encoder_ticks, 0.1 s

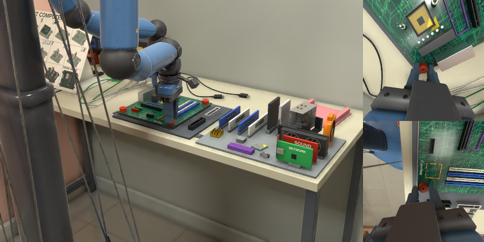R joints -14 -17 102 0 -85 -90, 314 -155 864, 0 0 -100, 97 25 0, 29. L joints -20 22 56 0 -78 -113, 523 55 860, 0 0 -100, -74 68 0, 23. Torso joints 845. Base. Camera -798 -1001 1489, 74 53 -42, 58 -82 -3
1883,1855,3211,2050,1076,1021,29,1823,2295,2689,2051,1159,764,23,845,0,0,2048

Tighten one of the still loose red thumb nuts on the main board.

1881,1854,3211,2049,1075,722,29,1823,2295,2687,2050,1159,434,16,845,0,0,2048
